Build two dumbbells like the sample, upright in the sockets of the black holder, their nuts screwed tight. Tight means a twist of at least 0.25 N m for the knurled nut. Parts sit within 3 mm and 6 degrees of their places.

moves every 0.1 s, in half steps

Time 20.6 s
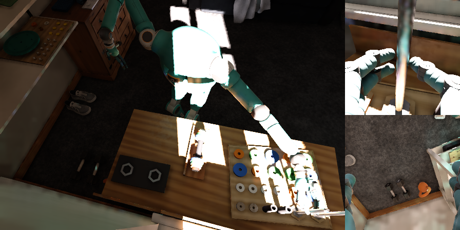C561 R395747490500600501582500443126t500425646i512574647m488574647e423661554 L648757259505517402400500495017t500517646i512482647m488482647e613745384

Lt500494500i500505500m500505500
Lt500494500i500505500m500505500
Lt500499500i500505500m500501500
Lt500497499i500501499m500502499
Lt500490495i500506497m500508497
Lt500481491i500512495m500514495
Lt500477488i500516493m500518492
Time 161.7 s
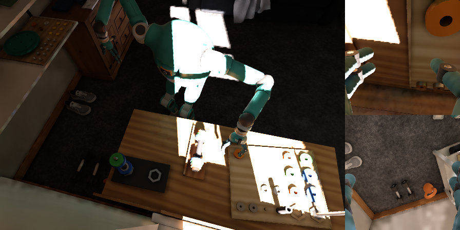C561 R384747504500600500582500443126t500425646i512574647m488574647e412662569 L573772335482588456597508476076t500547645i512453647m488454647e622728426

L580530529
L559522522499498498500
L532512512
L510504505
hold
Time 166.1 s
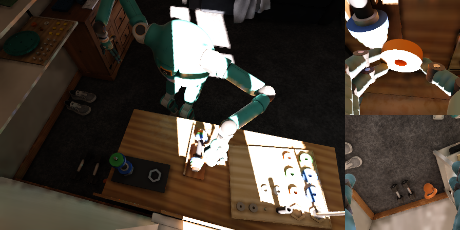C561 R384747504500600501582500443126t500425646i512574647m488574647e412662569 L538756320476588459592507462043t500531645i512467647m488473646e609713392

L409462477499506503500
L417466480499506503500
L426468483501506502500
L425468486500506500500e440538449
L413464486498506501500e426554445
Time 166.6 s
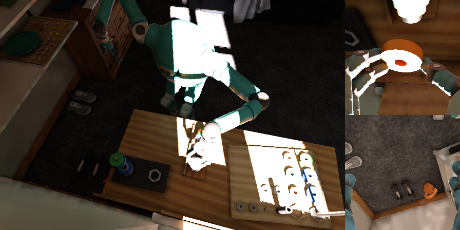C561 R384747504500600501582500443126t500425646i512574647m488574647e412662569 L518748315474588460591508458043t500531645i512467647m488473646e595708377

L400462486499508503500
L396456488498508501500
L396458492498508501500
L397456496498506501500
L397458498498506501500
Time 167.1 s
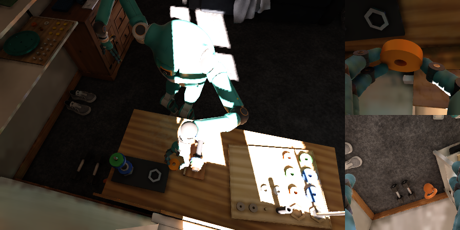C561 R384747504500600501582500443126t500425646i512574647m488574647e412662569 L488737312471587461588508452043t500531645i512467647m488473646e568714363

L396458500499508503500
L398458504499508503500
L398458506498506501500
L399458508498506501500
L400460510498506501500
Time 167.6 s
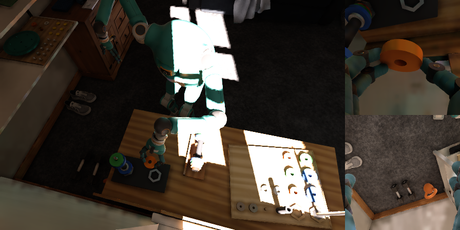C561 R384747504500600501582500443126t500425646i512574647m488574647e412662569 L460726313468587462584508447043t500531645i512467647m488473646e541710358

L398460512498506501500
L399460514498506501500
L400460516499506503500
L402460515
L406462516498502501500
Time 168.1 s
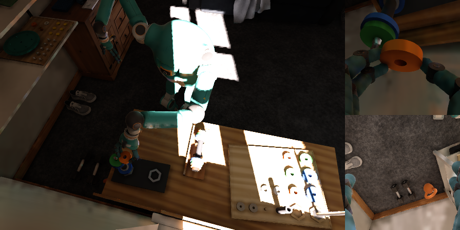C561 R384747504500600501582500443126t500425646i512574647m488574647e412662569 L435717316466587464581508443043t500531645i512467647m488473646e514700363

L424468514
L448478510
L473488503
hold
hold
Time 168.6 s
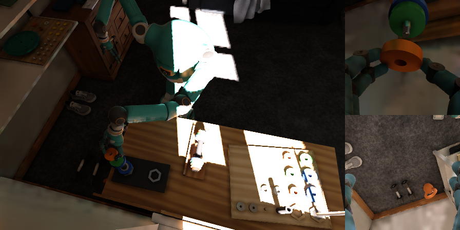C561 R384747504500600501582500443126t500425646i512574647m488574647e412662569 L420711318466587463581508442043t500531645i512467647m488473646e501693369

hold
L504518499499502504500
L506536498499502509500
L506540498501500508500
L502532499500500506500
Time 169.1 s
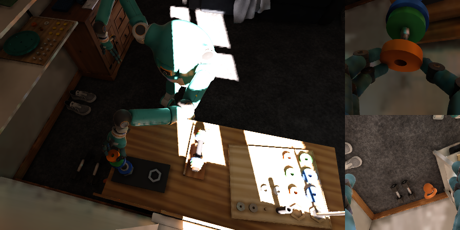C561 R384747504500600501582500443126t500425646i512574647m488574647e412662569 L421717318461585463580511441043t500531645i512467647m488473646e505699366

L498526501
L501526502
L501526502
L502532499
L500530500
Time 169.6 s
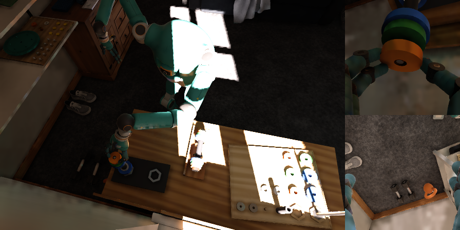C561 R384747504500600501582500443126t500425646i512574647m488574647e412662569 L421725318460584463580512441043t500531645i512467647m488473646e507705365

L499524503
L501512502t500477493i500525493
hold
L500500500
hold
L500502500t500482495i500519495m500511497
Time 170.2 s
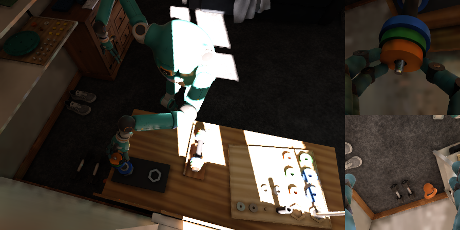C561 R384747504500600501582500443126t500425646i512574647m488574647e412662569 L420728318460584463580512441044t500531645i512467647m488473646e508707365

Lt500494499i500507499m500504499
Lt500501500i500499500m500499500
Lt500502500i500498500m500498500
Lt500503500i500497500m500496500
Lt500504500i500497500m500495500
Lt500509500i500492499m500486500
Li500494500m500485501
Lt500505501i500498500m500490501
